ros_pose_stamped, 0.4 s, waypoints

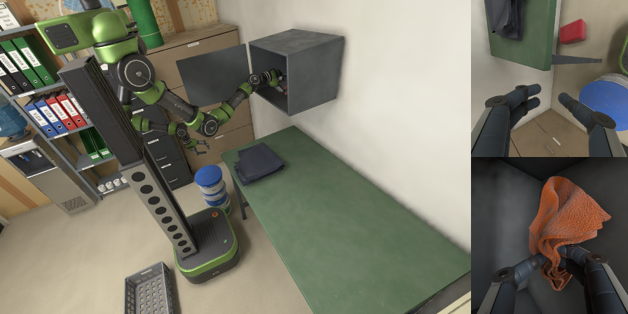R 804 -30 431, 79 -11 -61, -61 -26 -74, 4, tips 0 -9 142, 12 13 145, -12 12 145. L 261 207 66, 70 0 -72, -72 0 -70, 27, tips 0 22 146, 12 -21 147, -12 -21 146. Base. Camera 174 -1041 935, 17 76 -63, 92 -36 -18
right_pose: {position: {x: 0.8036, y: -0.0301, z: 0.4314}, orientation: {x: -0.699, y: 0.562, z: -0.379, w: 0.227}}
right_gripper: {position: 0.0041}
right_thumb: {thumb_x: 0.0000, thumb_y: -0.0085, thumb_z: 0.1424}
right_index: {index_x: 0.0115, index_y: 0.0133, index_z: 0.1451}
right_middle: {middle_x: -0.0115, middle_y: 0.0122, middle_z: 0.1449}
left_pose: {position: {x: 0.2615, y: 0.2067, z: 0.0658}, orientation: {x: -0.656, y: 0.655, z: -0.266, w: 0.266}}
left_gripper: {position: 0.0265}
left_thumb: {thumb_x: 0.0000, thumb_y: 0.0223, thumb_z: 0.1458}
left_index: {index_x: 0.0115, index_y: -0.0212, index_z: 0.1466}
left_middle: {middle_x: -0.0115, middle_y: -0.0214, middle_z: 0.1463}
base: {forward: 0.0000, left: 0.0000, turn_left: 0.000}

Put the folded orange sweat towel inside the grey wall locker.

right_pose: {position: {x: 0.7857, y: 0.0070, z: 0.4204}, orientation: {x: -0.689, y: 0.603, z: -0.317, w: 0.247}}
right_gripper: {position: 0.0000}
right_thumb: {thumb_x: 0.0000, thumb_y: 0.0102, thumb_z: 0.1318}
right_index: {index_x: 0.0115, index_y: -0.0033, index_z: 0.1379}
right_middle: {middle_x: -0.0115, middle_y: -0.0020, middle_z: 0.1377}
left_gripper: {position: 0.0263}
left_thumb: {thumb_x: 0.0000, thumb_y: 0.0228, thumb_z: 0.1457}
left_index: {index_x: 0.0115, index_y: -0.0213, index_z: 0.1467}
left_middle: {middle_x: -0.0115, middle_y: -0.0212, middle_z: 0.1462}
base: {forward: 0.0000, left: 0.0001, turn_left: 0.000}
